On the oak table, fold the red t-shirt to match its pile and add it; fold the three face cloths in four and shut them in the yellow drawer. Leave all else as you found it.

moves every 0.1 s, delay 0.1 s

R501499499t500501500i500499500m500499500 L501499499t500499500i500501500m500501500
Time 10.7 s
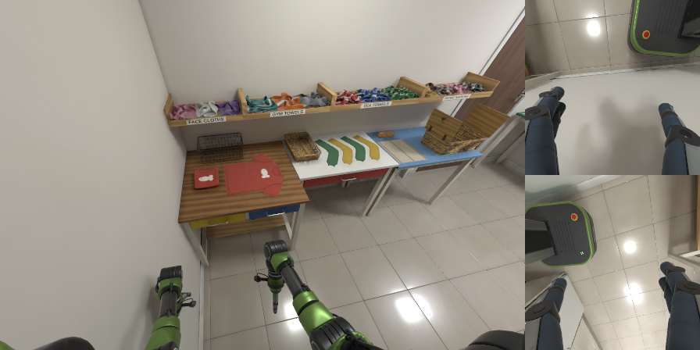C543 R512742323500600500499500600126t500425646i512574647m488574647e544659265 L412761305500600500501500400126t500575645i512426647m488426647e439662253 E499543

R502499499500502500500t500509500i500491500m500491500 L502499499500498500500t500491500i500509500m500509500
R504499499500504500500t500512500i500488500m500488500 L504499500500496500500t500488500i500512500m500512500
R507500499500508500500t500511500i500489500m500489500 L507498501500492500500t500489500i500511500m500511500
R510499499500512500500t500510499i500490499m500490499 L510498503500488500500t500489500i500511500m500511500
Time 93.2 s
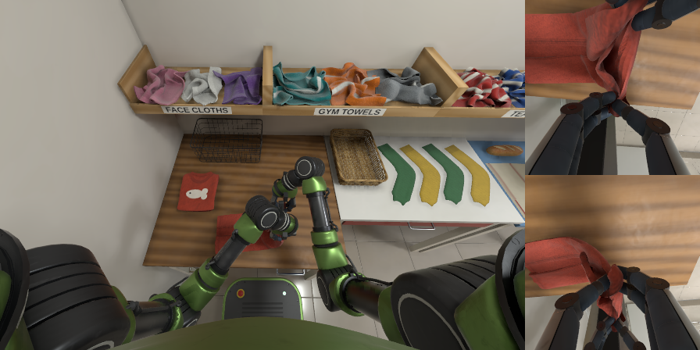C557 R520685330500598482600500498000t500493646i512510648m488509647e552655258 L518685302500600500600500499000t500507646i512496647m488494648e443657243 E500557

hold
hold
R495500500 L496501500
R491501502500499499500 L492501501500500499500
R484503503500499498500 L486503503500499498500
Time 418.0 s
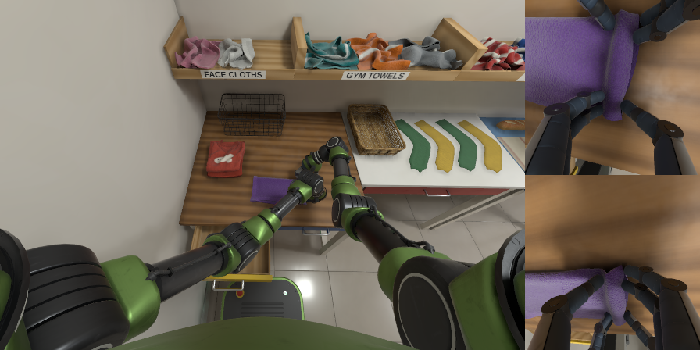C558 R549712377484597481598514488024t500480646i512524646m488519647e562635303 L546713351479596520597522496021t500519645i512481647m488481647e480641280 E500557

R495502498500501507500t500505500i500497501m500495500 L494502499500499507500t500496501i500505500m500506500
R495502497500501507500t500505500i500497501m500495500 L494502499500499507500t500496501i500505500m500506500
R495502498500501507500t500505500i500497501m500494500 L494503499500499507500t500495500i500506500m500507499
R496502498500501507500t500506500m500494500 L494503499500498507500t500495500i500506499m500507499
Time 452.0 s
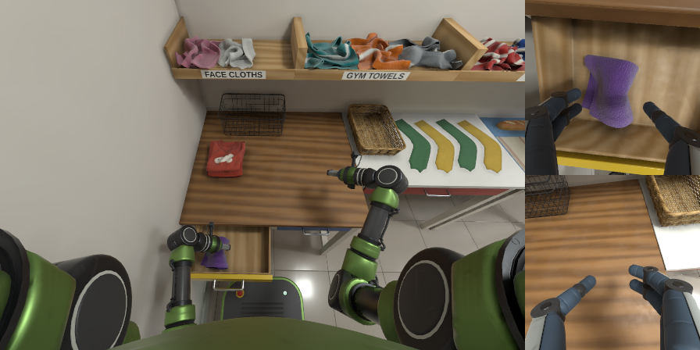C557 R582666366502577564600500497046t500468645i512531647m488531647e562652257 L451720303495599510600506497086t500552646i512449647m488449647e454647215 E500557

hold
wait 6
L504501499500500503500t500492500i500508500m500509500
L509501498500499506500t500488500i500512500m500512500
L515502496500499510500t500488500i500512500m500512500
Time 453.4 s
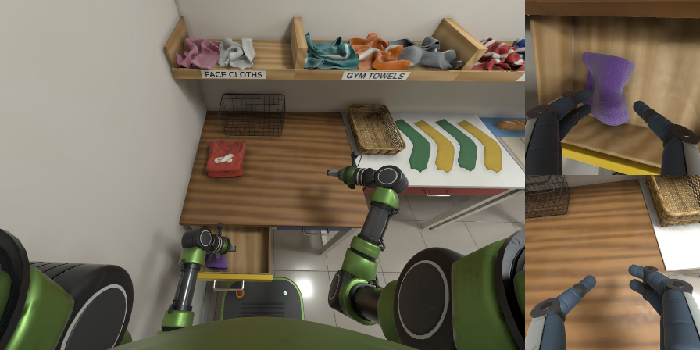C557 R582666366502577564600500497046t500468645i512531647m488531647e562652257 L457720302479597509598521499054t500536646i512464647m488465647e443646213 E500557

L517512495500498518500t500494499i500505500m500504500
L514515495500498518500t500485496i500512498m500512498
L511519495500498518500t500497500i500502500m500502500
L508524495500498517500t500503501i500499500
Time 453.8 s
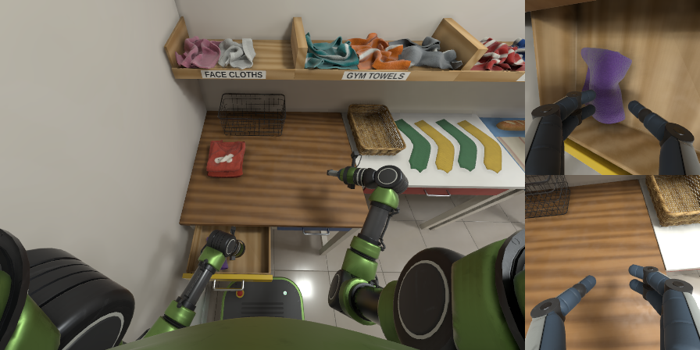C557 R582666366502577564600500497046t500468645i512531647m488531647e562652257 L463725300457590508590543501040t500528645i512471646m488471646e433647220 E500557

L506527495500499517500
L503524495500499515500
L500518497501499512500
L492512498501499507500
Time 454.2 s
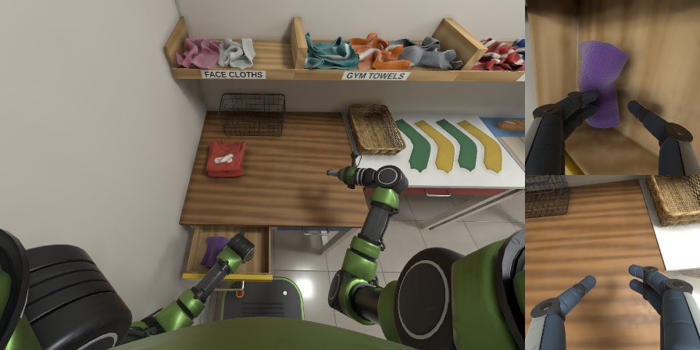C557 R582666366502577564600500497046t500468645i512531647m488531647e562652257 L465733299439579507579561503043t500530645i512471646m488470646e433650231 E500557

L485507499
L482504499
L483502499
L488501499
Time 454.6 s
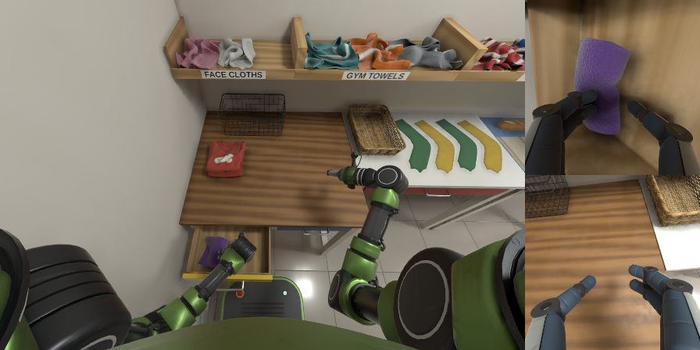C557 R582666366502577564600500497046t500468645i512531647m488531647e562652257 L461736298434575507575566504042t500529645i512470646m488470646e433650232 E500557

Lt500503500
Lt500504500
Lt500504501
hold
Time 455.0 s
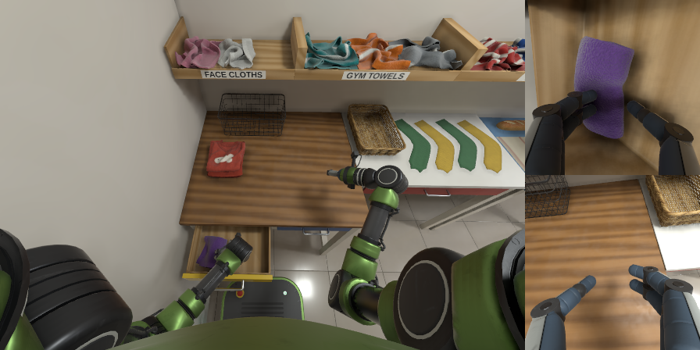C557 R582666366502577564600500497046t500468645i512531647m488531647e562652257 L458736299434575508576565504042t500529645i512470646m488470646e433650230 E500557

Lt500499501i500504500m500504500
L498502499t500497501
L498503499t500496500i500504500m500504500
L497503499t500496500i500504500m500504500
Lt500496500i500504500m500504500
L498502499t500496500i500504500m500504500
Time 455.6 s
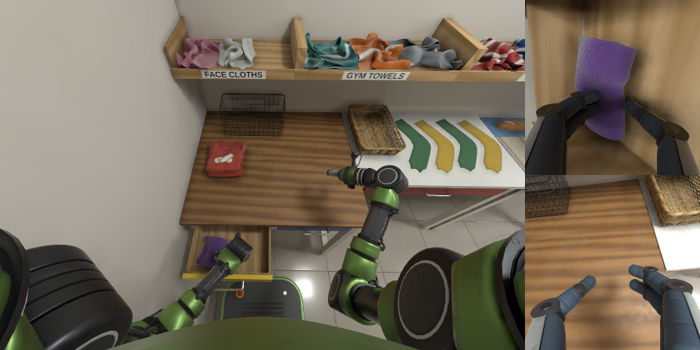C557 R582666366502577564600500497046t500468645i512531647m488531647e562652257 L458737299434575507575566504033t500525645i512475646m488474646e433650230 E500557

L498502499t500496500i500504500m500504500
L498503499t500496500i500504500m500504500
L498503499t500496500i500504500m500504500
L498502499i500504500m500504500
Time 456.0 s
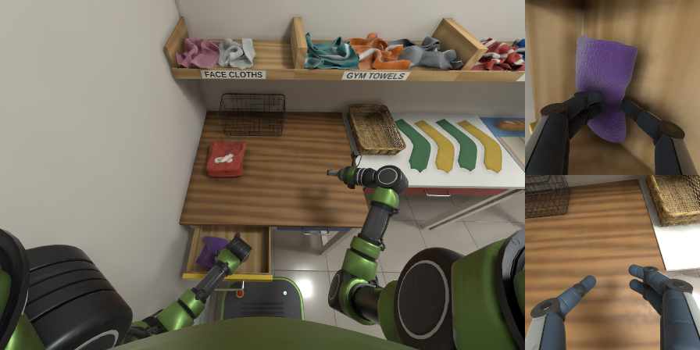C557 R582666366502577564600500497046t500468645i512531647m488531647e562652257 L457738298434575507575566504024t500520645i512479646m488478646e433650230 E500557

L498502499t500497500i500504500m500504500
L497502499t500497500i500504500m500504500
L497503499t500497501i500505500m500505500
Lt500497501i500505500
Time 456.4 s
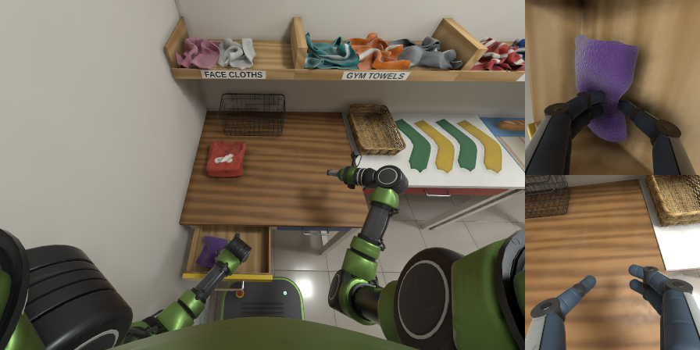C557 R582666366502577564600500497046t500468645i512531647m488531647e562652257 L457738298434575507575566504017t500516645i512482646m488481647e433650230 E500557

Lt500496501i500505500m500506500
Lt500495500i500506500m500502499
Lt500494500i500506499
Lt500494500i500504499
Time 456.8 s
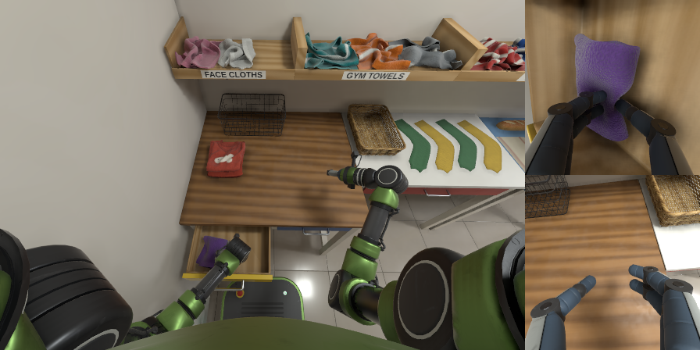C557 R582666366502577564600500497046t500468645i512531647m488531647e562652257 L456739299434575507575566504013t500512646i512484648m488481648e433650230 E500557

Lt500494500i500502499
Lt500493499m500502499
Lt500492496i500509497m500507498
Lt500482489i500520492m500517494
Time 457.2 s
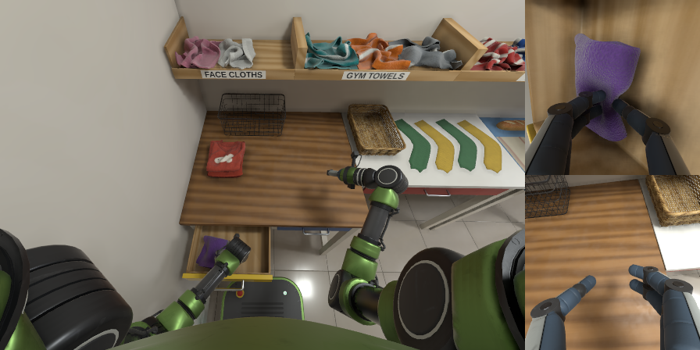C557 R582666366502577564600500497046t500468645i512531647m488531647e562652257 L456739298434575508575566504010t500508647i512482648m488480647e433650230 E500557

Lt500473482i500528488m500525490
Lt500472481i500530487m500527489
Li500529487
Lm500525489
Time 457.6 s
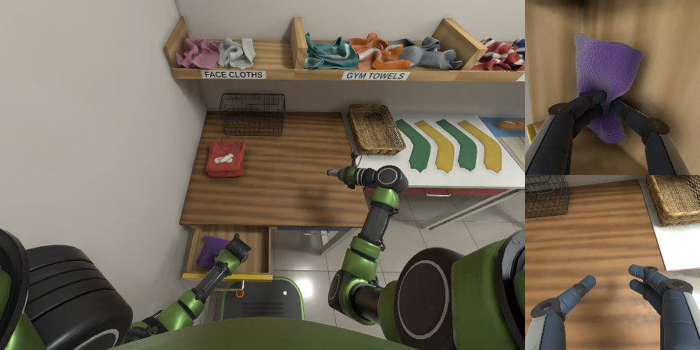C557 R582666366502577564600500497046t500468645i512531647m488531647e562652257 L456739298434575507575566504004t500504644i512484647m488482646e433650230 E500557

hold
L500501500
hold
L500499500
L500497500
L501493500
L502490500
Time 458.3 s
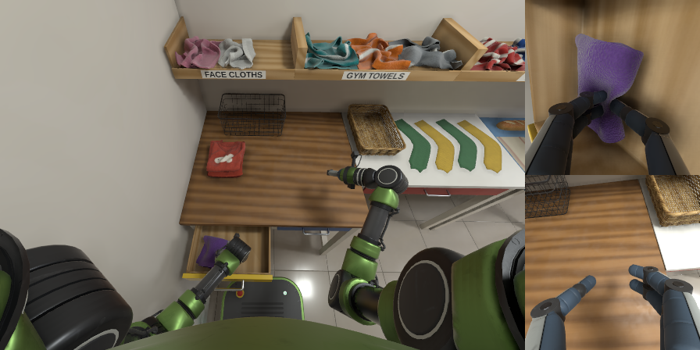C557 R582666366502577564600500497046t500468645i512531647m488531647e562652257 L457738299434575507575566504004t500504644i512484647m488482646e433650230 E500557

L503486500
L504484500
L504483500
L504482500500501498500
